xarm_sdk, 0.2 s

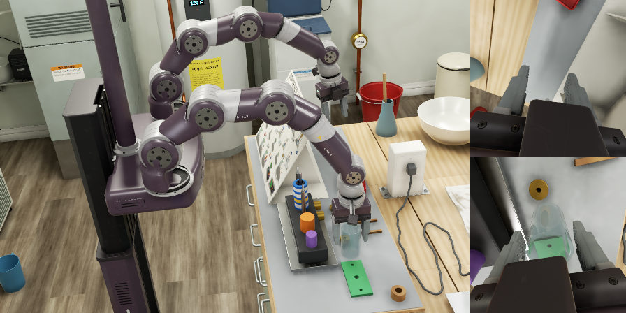R 530 -236 74, 1 1 -100, 100 -1 1, 68. L 590 216 203, 12 0 -99, -98 -17 -12, 51. Base. Camera 221 -1419 1131, 1 84 -54, 99 -7 -9
right.set_servo_cartesian([530.5, -236.5, 73.9, 179.6, -0.4, 89.3])
right.set_gripper_position(611)
left.set_servo_cartesian([590.0, 215.9, 202.6, -173.3, -1.0, -80.4])
left.set_gripper_position(461)
base.move(0.0, 0.0, 0.0)

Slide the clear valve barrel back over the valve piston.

right.set_servo_cartesian([530.5, -236.4, 74.1, 179.7, -0.4, 89.6])
right.set_gripper_position(412)
left.set_servo_cartesian([589.8, 216.0, 202.6, -173.3, -1.0, -80.4])
base.move(0.2, 0.1, 0.0)
